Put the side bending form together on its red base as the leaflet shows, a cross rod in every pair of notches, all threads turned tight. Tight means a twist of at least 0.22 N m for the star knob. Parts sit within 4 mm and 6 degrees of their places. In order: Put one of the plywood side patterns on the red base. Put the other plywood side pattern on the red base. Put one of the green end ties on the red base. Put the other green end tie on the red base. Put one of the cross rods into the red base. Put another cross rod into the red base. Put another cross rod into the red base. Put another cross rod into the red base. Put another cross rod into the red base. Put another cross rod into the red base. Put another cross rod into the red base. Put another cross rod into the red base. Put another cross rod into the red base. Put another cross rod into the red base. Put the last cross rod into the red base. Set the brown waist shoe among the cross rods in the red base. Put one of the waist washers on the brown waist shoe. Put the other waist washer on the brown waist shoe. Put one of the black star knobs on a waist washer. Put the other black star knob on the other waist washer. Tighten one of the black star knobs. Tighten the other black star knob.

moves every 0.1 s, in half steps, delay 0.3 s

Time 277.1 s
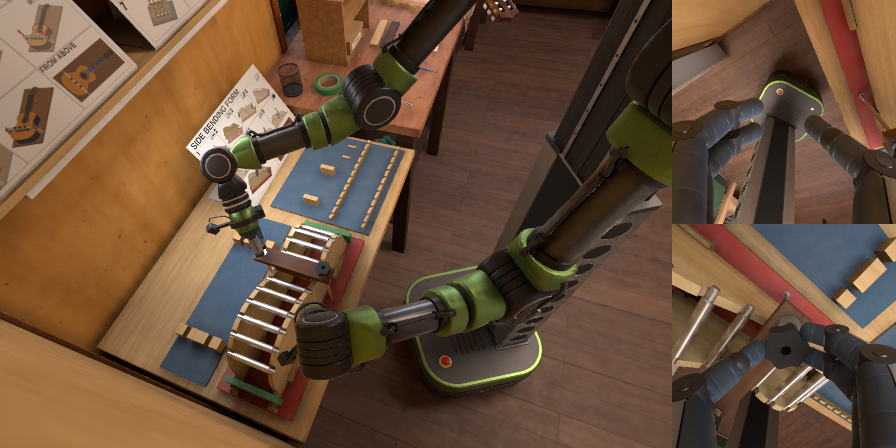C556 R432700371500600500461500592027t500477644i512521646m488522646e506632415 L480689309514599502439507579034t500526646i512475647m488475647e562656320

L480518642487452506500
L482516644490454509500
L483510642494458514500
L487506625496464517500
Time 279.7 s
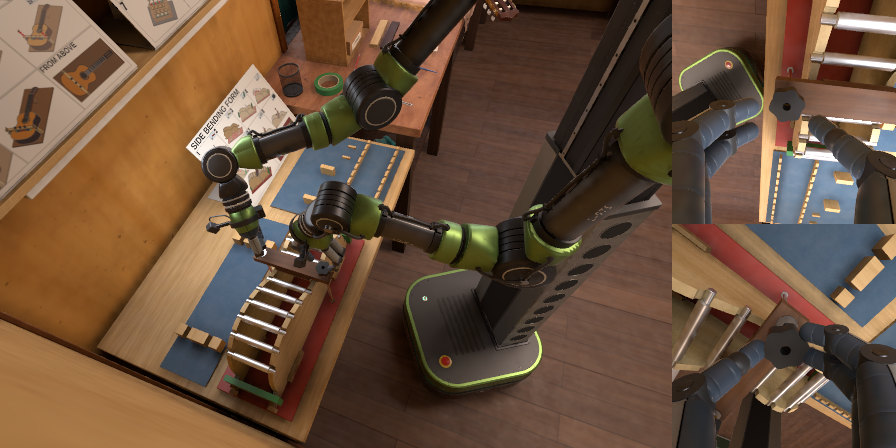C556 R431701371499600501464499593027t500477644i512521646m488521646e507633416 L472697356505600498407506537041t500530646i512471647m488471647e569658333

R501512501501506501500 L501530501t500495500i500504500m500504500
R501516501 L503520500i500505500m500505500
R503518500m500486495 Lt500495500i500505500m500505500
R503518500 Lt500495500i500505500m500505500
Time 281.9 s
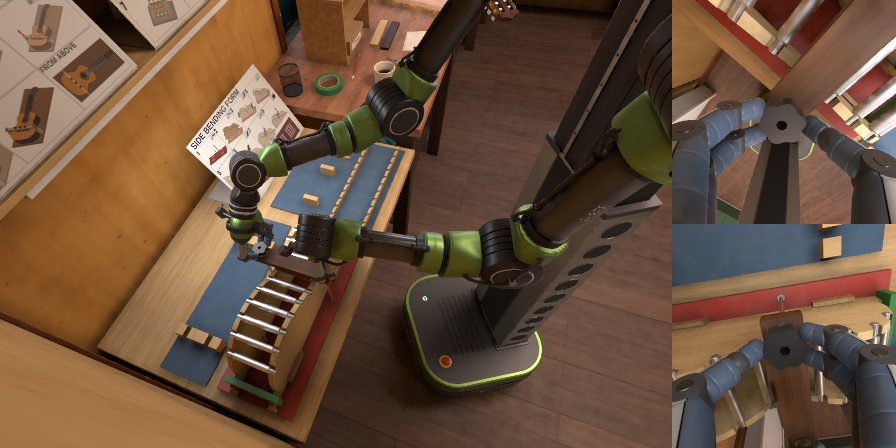C556 R431706372501600503556497583027t500476645i512521646m488521646e520644417 L472706356500600494494506600027t500522644i512477646m488479646e559655332

R503502503500524500500t500498500i500502500m500502500 L500498503501528499500t500503500i500498500m500498500
R503502500501498501500t500497500i500503500m500503500 L498498504501500499500t500504500i500497500m500497500
R503500500501456499500t500497500i500504500m500503500 L500498503500456500500i500497500
R504498499501412499500i500503500m500503500 L499498501499414499500m500499500
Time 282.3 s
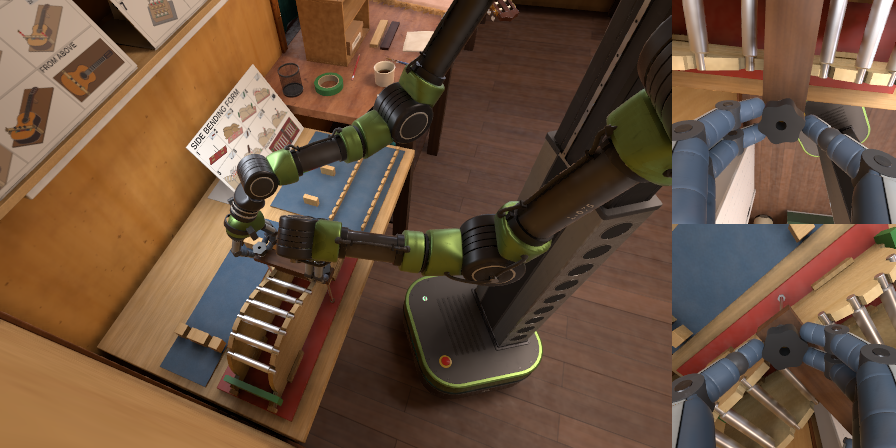C556 R431706372502600502582497557030t500475645i512522646m488523646e523645417 L472706356497600495540505592031t500524645i512475646m488477646e553653333

R503496500501378499500 L501498501499382499500i500499500
R503496497499362499500m500501500 L501498501500364500500
R501494499497354500500 L503498500501358501500
R502494496497352500500t500499500i500497500m500498500 L501498499500354503500t500498501i500503500m500502500
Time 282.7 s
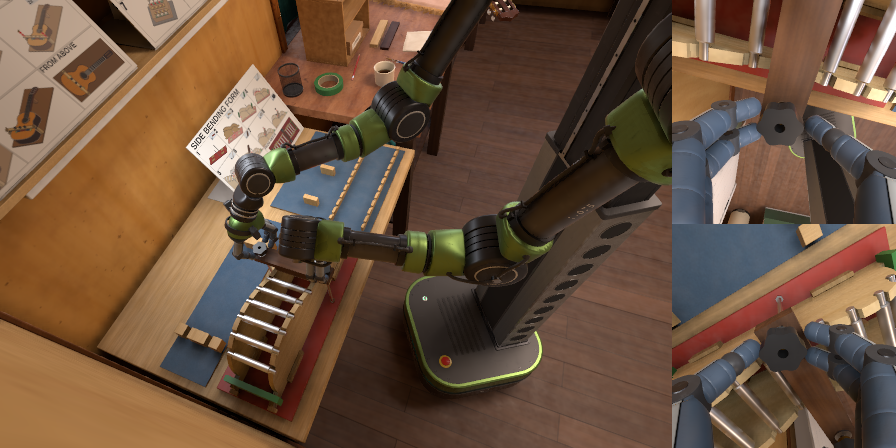C556 R431707372502600505557495582037t500472645i512525646m488526646e521644417 L472706356500600494506506600036t500527645i512473646m488474646e557655333

R503494497499350499500i500496500m500496500 L500498500500354503500t500497501i500505500m500504500
R503494497499354499500i500496500 L499498501501360504500t500496500
R506494497499394499500i500497500m500496500 L499498501501398504500t500500501i500505500m500504500
R506494497497446497500t500506499i500496499m500497499 L500498503501450504500t500495498i500503499
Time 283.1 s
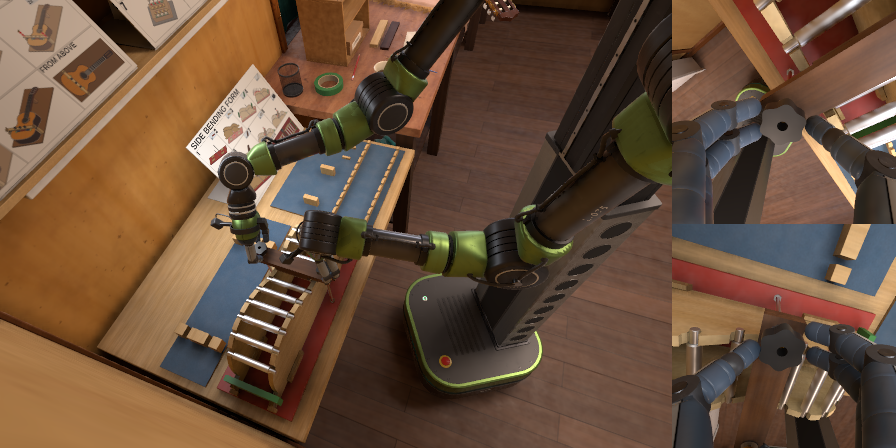C556 R431707372499600506492494600037t500471645i512525646m488525646e513638417 L472706356505600495442507581035t500526645i512474646m488475646e564657332

R504496499499520499500t500517496i500489497m500490497 L503498503500520503500t500487496i500508498m500508498
R503496500500578500500t500526490i500481493m500482493 L504498504501578501500t500480492i500513495m500514495
R503496500500620500500t500523490i500480492m500481493 L504498504500618500500t500485494i500512496m500512496
R503496500500638500500t500521492i500480493 L504498504501638501500t500489496i500510497m500509497
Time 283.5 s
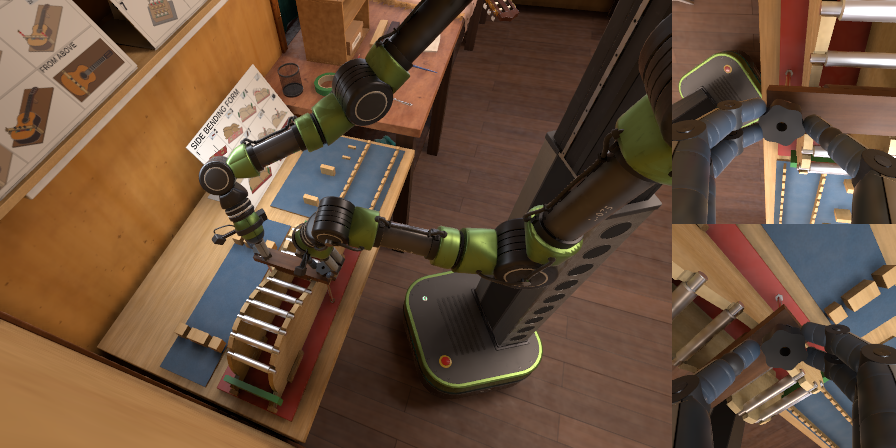C556 R431706372497600504444495583029t500475644i512522646m488522646e502627413 L472706356505600498411506545029t500523645i512477646m488478646e569658333

R503496500499644501500t500520493i500481494m500482494 L506496503501644501500t500487496i500510497m500510497
R503496500499646501500i500482494m500483494 L504496502503646500500t500485496i500512497m500511497
R503496500497648503500t500519493i500483494m500484495 L504496502503648500500t500483494i500514496m500513496
R503496500497644503500t500516495i500487495m500488496 L503496503503644500500t500486496i500511497m500510497
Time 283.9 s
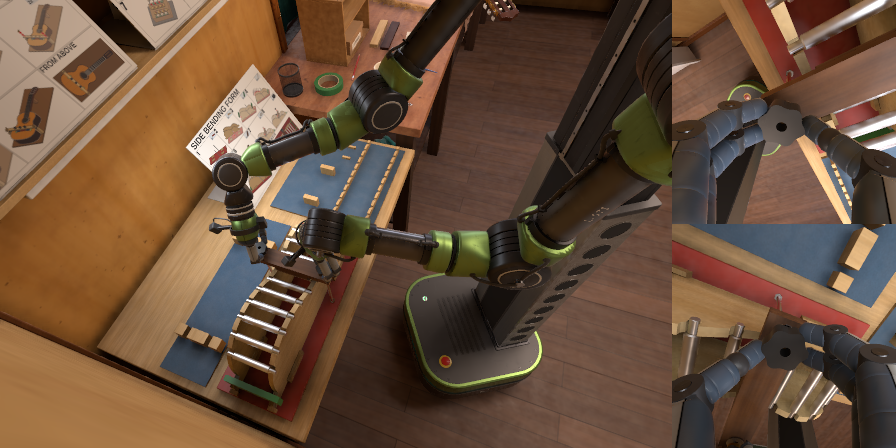C556 R431706372501600506509494599026t500477644i512520646m488520646e513638416 L472706356503600494458507590027t500523644i512478646m488479646e564657332

R503496500498610504500t500506499i500495499m500495499 L503496503503610500500t500495499i500504499m500504499
R501496499498570504500t500500499i500501500m500501500 L503496503501570499500t500501500i500499500m500499500
R503496500500532503500t500499500i500502500m500502500 L501496501501530499500t500503500i500498500m500498500
R501496499500504503500t500498500i500503500m500503500 L500498503500502500500t500504500i500497500m500498500
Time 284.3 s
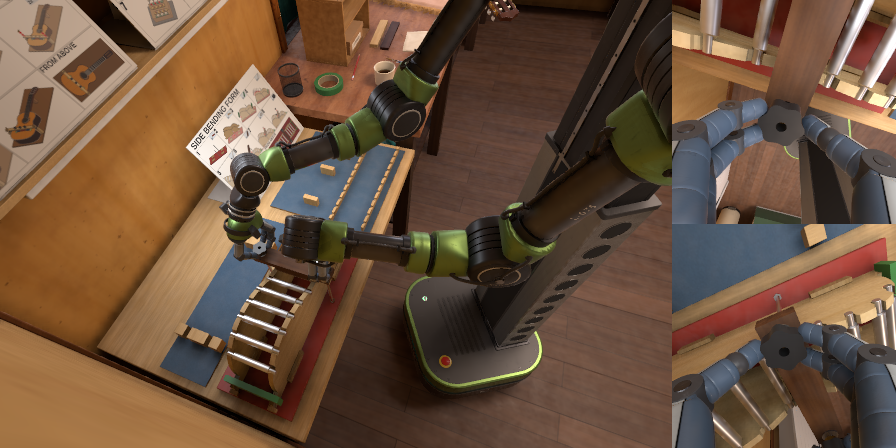C556 R431706372505600504574494567027t500476644i512520646m488520646e521644416 L472706356498600495532506595028t500522645i512478646m488478646e554654333

R503498500501458501500t500498500i500503500m500503500 L499498501500456500500t500504500m500498500
R503498500500412500500 L499498501500412500500t500502500
R503498500500376500500 L500500500500376500500
R501496499500360500500 L500500500500360500500
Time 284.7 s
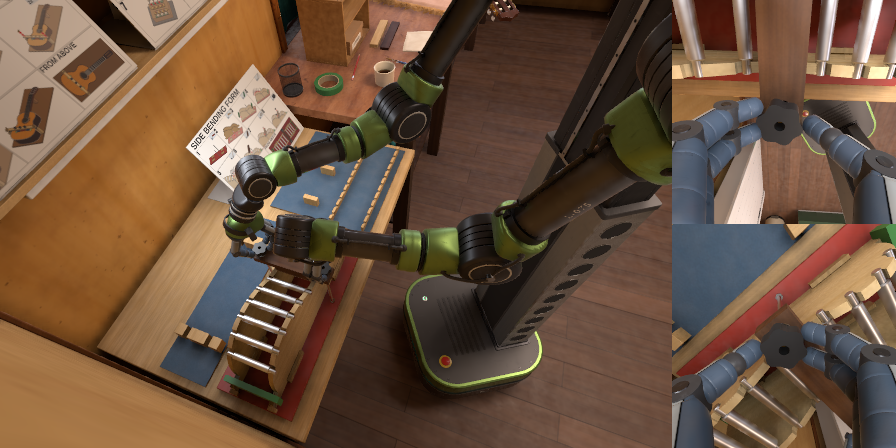C556 R431706372504600503579495560032t500473644i512523647m488523646e522645416 L472706357498600495539505592035t500526645i512474647m488475647e553653333

R501496499497354500500 L501498501500354500500t500501500i500499500m500499500
R501496499497350500500t500498501i500496500m500497500 L501498501501352501500t500498501i500503500m500503500
R501496499497350500500t500501501i500497500m500498500 L501498501500350503500t500496501i500505500m500505500
R504496499497356500500t500510498i500491497m500492498 L500498500501356504500
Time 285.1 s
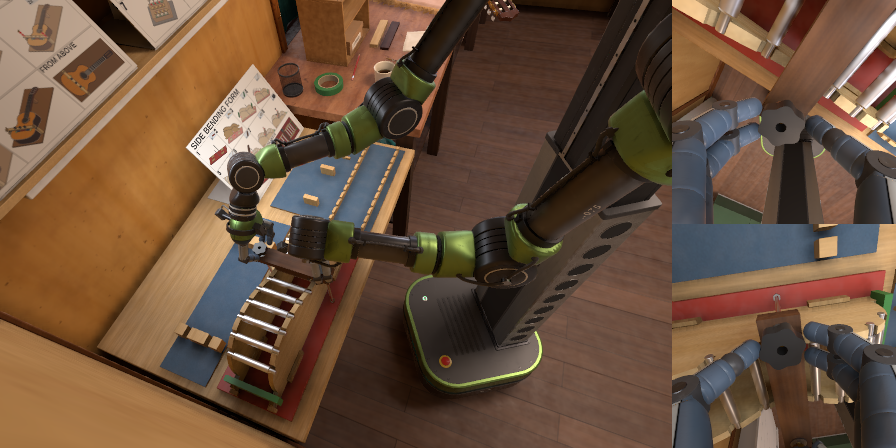C556 R431706372501600507522493597035t500472644i512524647m488524646e515640417 L472706356503600494470507595036t500527645i512474647m488474647e561656332

R506494497496394498500t500501501i500498500m500499501 L499496501501396504500t500498500i500501500m500501500
R506494497497446497500t500501500m500499500 L499496501501448504500t500491497i500505498m500505498
R504494499499518499500t500510497i500490497m500493498 L501498501500518503500t500485494i500510496m500510496
R503496500500578500500t500520492i500482494m500484494 L503498503500578503500t500489496i500508497m500508497
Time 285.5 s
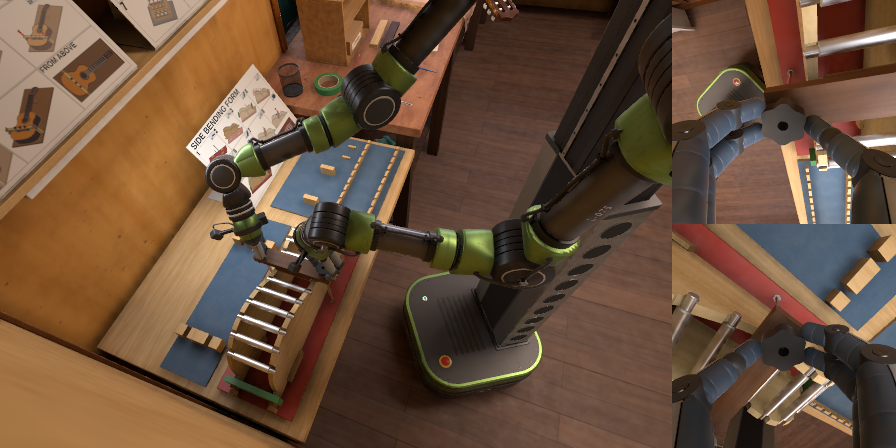C556 R431706372496600505449494586029t500475645i512521646m488521646e503628413 L472706356506600497413506548031t500525646i512477647m488478647e569658333

R503498500500618500500t500521492i500481493m500482494 L504498502500618500500t500490497i500510498m500509498
R503496500500638500500 L504496502501638501500t500487496i500512497m500510498
R503496500499644501500t500519494i500483494m500484495 L504496502501646501500t500484494i500514496m500512496
R503496500499648501500t500518494i500484495m500486495 L501496501503648500500t500482493i500515495m500513496
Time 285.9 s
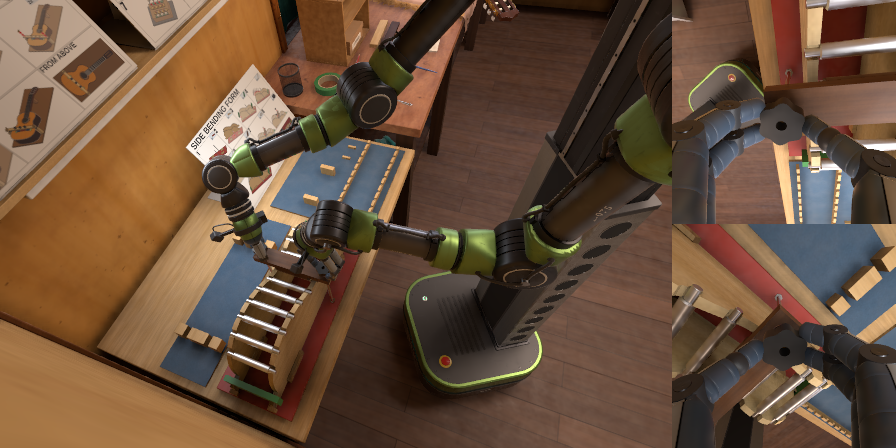C556 R431706372498600506470494595026t500477644i512520646m488520646e507633415 L472706356505600496427506568028t500523645i512477646m488479646e568658332

R503496500499648501500t500517494i500485495 L501496501503648500500t500483494i500514496m500512496
R501496499497642503500t500514495i500488496m500490496 L501496501503644500500t500487496i500511497m500509497
R501496499498610504500t500505499i500496499m500496499 L500496503504612499500t500495499i500504499m500504499
R501496499498570504500t500499500i500501500m500501500 L500496503504572499500t500501500i500499500m500499500
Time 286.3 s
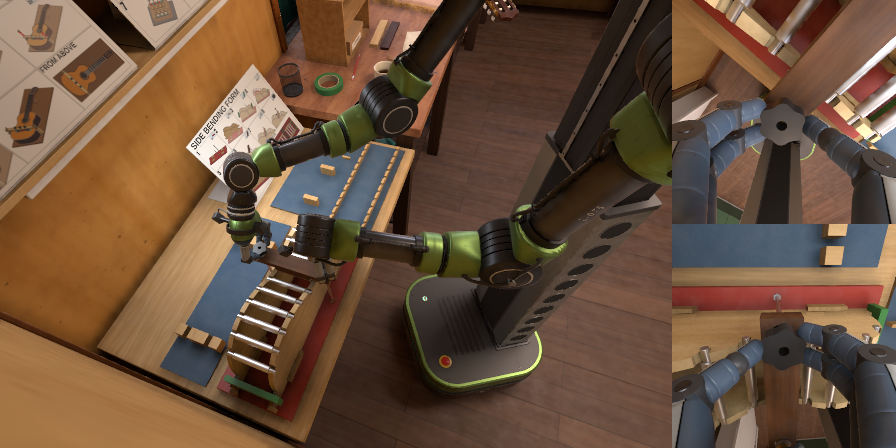C556 R431706372504600506547493588026t500476644i512520646m488519646e518642417 L472707356500600493496507600027t500522645i512477646m488479646e559655332

R501496499500536503500t500498500i500502500m500502500 L500496503501536499500t500502500i500498500m500498500
Rt500497500i500503500m500503500 Lt500503500i500497500m500498500
Ri500503500m500503500 Lt500504500i500497500m500498500
Rt500498500 Lt500503500
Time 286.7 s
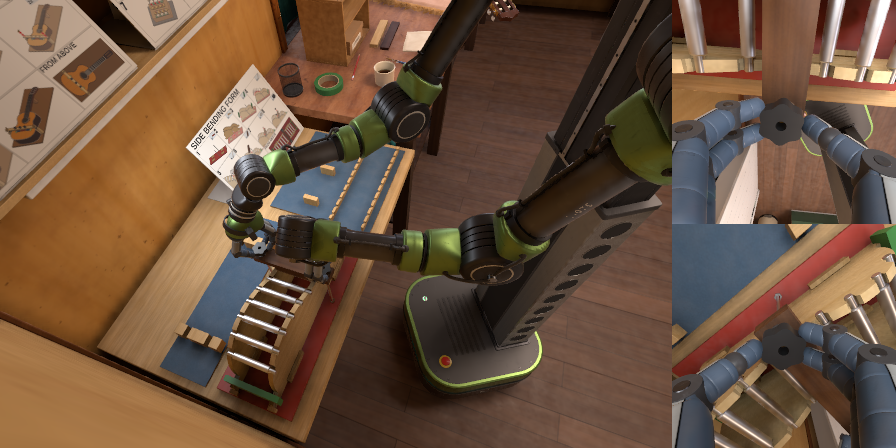C556 R431706372505600502583495556030t500474645i512521647m488521646e522644416 L472706356498600495543505590031t500524645i512475647m488477646e552653333

Rt500501500i500502499 Li500499500
Rt500502500i500501500 Lm500500499
R503498500500494500500t500501500i500503500m500503500 L503498500500496500500
R504500502500460500500t500499501i500503500m500504500 L501498501500462500500
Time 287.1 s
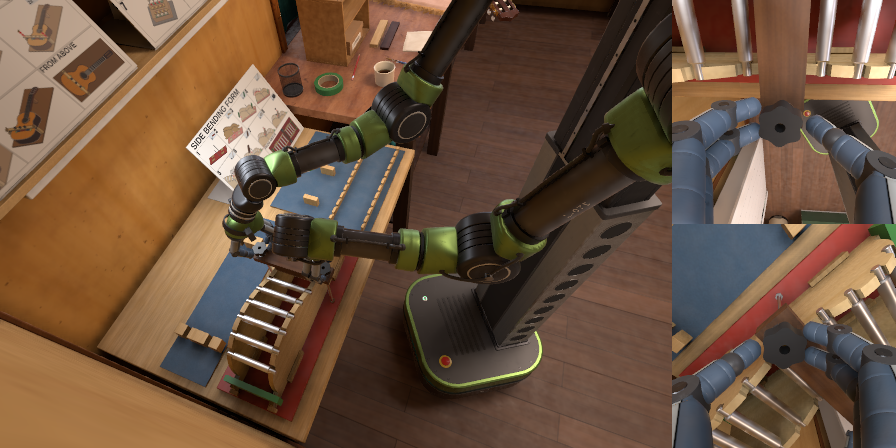C556 R431706372505600503584495554035t500472644i512524646m488524646e522644416 L472706356498600495545506589037t500528645i512473647m488474646e552652333

R503500503500418500500t500498501 L500498500500418500500
R501498501500380500500 L501498499500380500500
R501496499499360501500 L501500499501360501500
R503498497497352500500 L503498500501352501500m500499501
R502496496496348501500t500502500i500498500m500498500 L503498500501350501500t500499500i500502500m500500501
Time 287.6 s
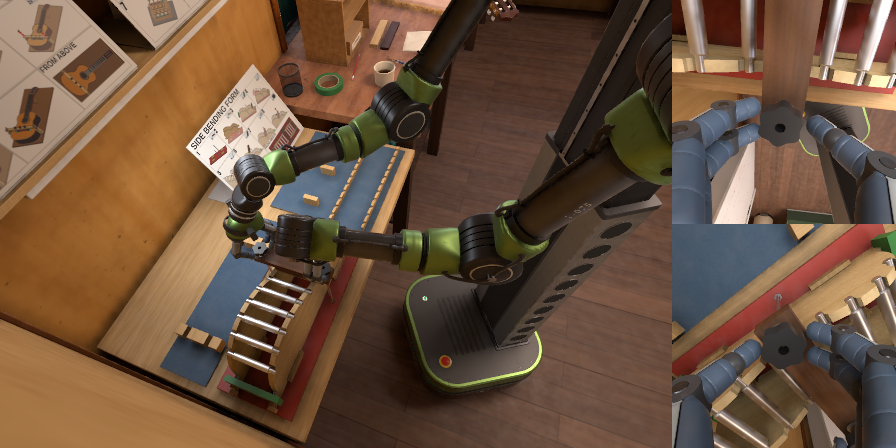C556 R431706372504600505568494573038t500472645i512527646m488527646e520643417 L472706356499600494522506597038t500528645i512473647m488474646e556654333

R500496497497346500500t500505500i500495500m500495500 L503498500501348501500t500496501i500505500m500503501
R503496497497350500500 L501498501501350504500m500504500
R504496499496388498500t500505500i500495500m500495500 L500498503501388504500t500501500i500505500m500505500
R507496499497440497500t500502500i500499500m500499500 L500498503501440504500t500498499i500501500m500501500
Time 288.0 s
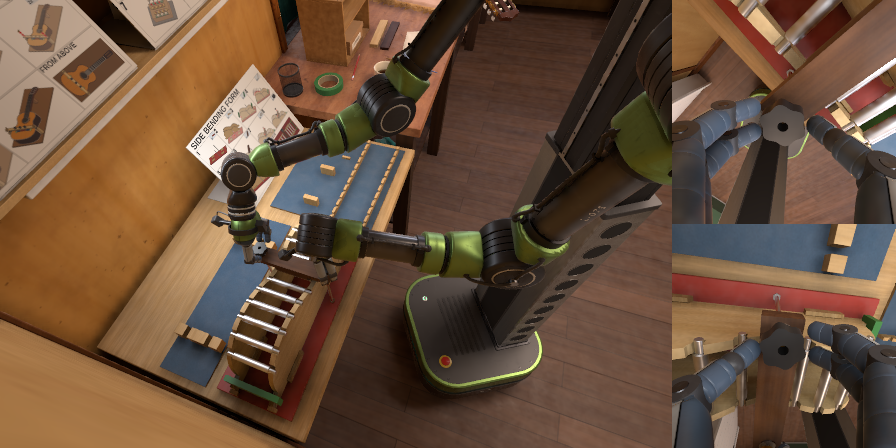C556 R431706372500600507495493600038t500472645i512527646m488527646e509635415 L472706356505600495446507584037t500527645i512473647m488474646e566657332

R506496500499510499500t500508497i500495498m500495498 L501498501500512503500t500492497i500504498m500504498
R503496500500572500500t500515494i500490496m500489496 L503498503499574501500t500485495i500509497m500509497
R501496501500616500500t500518493i500487496m500487496 L504498502499616501500t500480493i500514495m500513495
R501496501500636500500t500512496i500491498m500491498 L504496502501636501500t500480492i500515495m500513496
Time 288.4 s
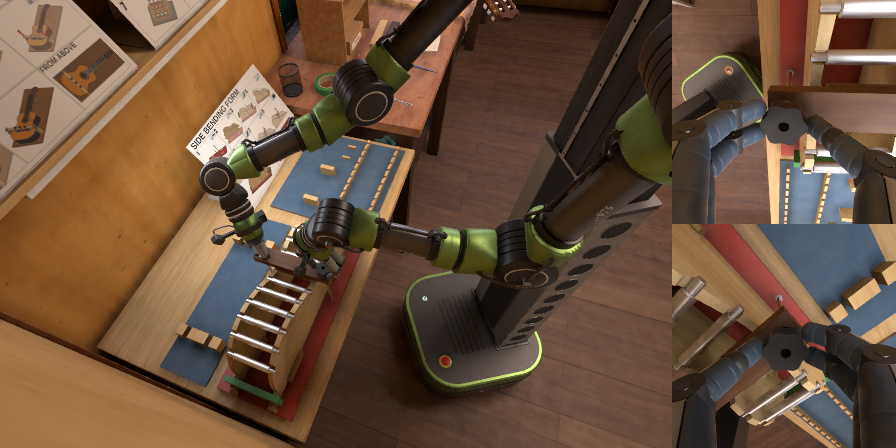C556 R431706372497600504443495582030t500475646i512523646m488523647e502626413 L472706356505600498409506542032t500526645i512477647m488477647e570658333

R501494501499644501500t500514495i500489497m500488497 L504496502503644500500t500479492i500516495m500514496
R503496500499646501500t500517494i500488496m500487496 L504496502503648500500
R503496500497648503500t500519494i500487496 L504496502503648500500
R503496500498646504500t500516495i500490497m500489497 L504496502503646500500t500483494i500513496m500511496
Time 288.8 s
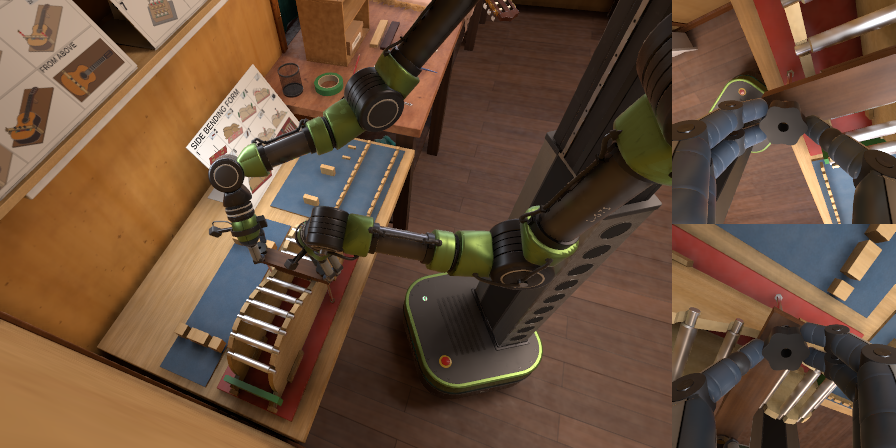C556 R431707372501600507497493600027t500477645i512521646m488522646e512637416 L472707356503600494447507585028t500524644i512479646m488480645e564657332

R503494500498614504500t500507498i500496499m500496499 L504496502504616499500t500493498i500506498m500505498
R501494499498574504500t500499500i500501500m500501500 L503496503503576497500t500501500i500499500m500499500
Rt500498500i500502500m500502500 L503496503501536499500t500502500i500498500m500499500
R503496497500508503500t500497500i500503500m500503500 L503496503501508499500t500503500i500498500m500498500
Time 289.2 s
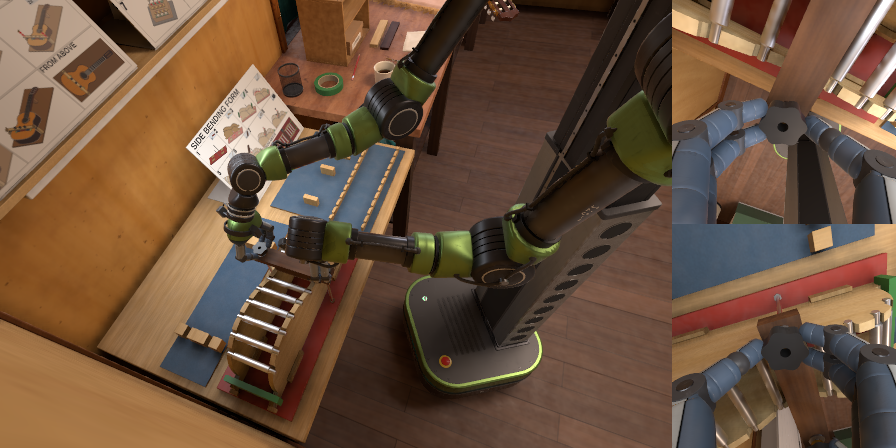C556 R431707372505600505568493573027t500477645i512520646m488521646e521644416 L472707356498600494523507597028t500523644i512478646m488479646e555654333

R504496499501462501500t500497500i500503500m500503500 L503498503500462500500t500503500
R504498499500416500500 L501498501500416500500t500501500
R503498500500380500500t500499500 L500498500500380500500
R501498499499360501500i500502500m500502500 L500498500500362500500
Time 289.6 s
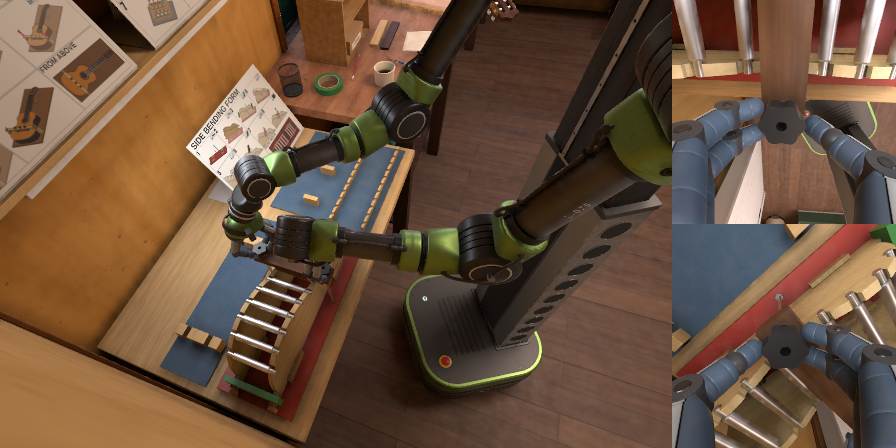C556 R431706372504600503582495557033t500474645i512524646m488524646e522644416 L472706356498600495543505590034t500526644i512475646m488476646e553653333

R501498499497354500500t500499500i500502500m500502500 L501498501501354501500t500501500i500498500m500498500
R501496499497350500500t500501500i500498500m500498500 L501498501501352501500t500500501i500502500m500501500
R501496499497350500500t500504500i500496500m500495500 L501498501501350501500t500497501i500504500m500503501
R503496500497354500500 L500498500501354504500t500497501
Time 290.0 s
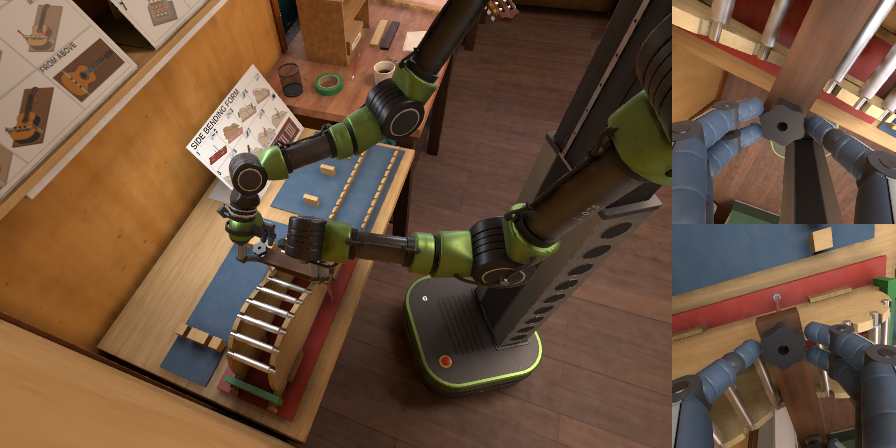C556 R431707372503600506543493590036t500472645i512525646m488526646e518642417 L472706356501600494492506599034t500527644i512475646m488476646e559655332

R504494499496390498500i500496500m500496500 L499498501501390504500t500501500i500504500m500504500
R504494499497440497500i500499500m500499500 L500498503501442504500t500496498i500502499m500502499
R504496499499512499500t500512496i500492497m500492497 L501496501500512503500t500488496i500507498m500507497
R503496500500574500500t500520493i500485495m500485495 L504498504500574500500t500480493i500513495m500513495
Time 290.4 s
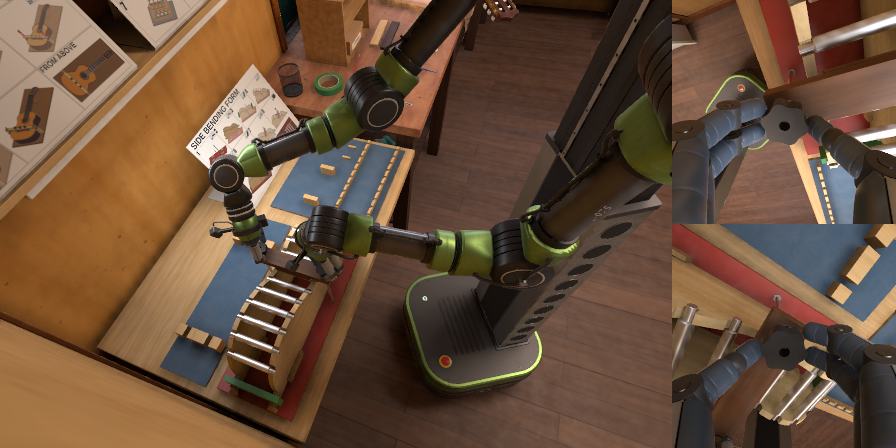C556 R431707372497600506456493589031t500474645i512523646m488523647e503628413 L472706356506600497417507555032t500526646i512478646m488478647e569658333

R503498500500616500500t500514495i500489497m500488496 L506498503500616500500t500479492i500516494m500516494
R503496500499636501500m500487496 L506496503501636501500t500482493i500514495m500513495
R503496500499642501500t500514495i500490497 L506496503501644501500t500480493i500515495m500514495
R503496500499646501500t500516495i500489497m500486496 L506496503503648500500t500481493
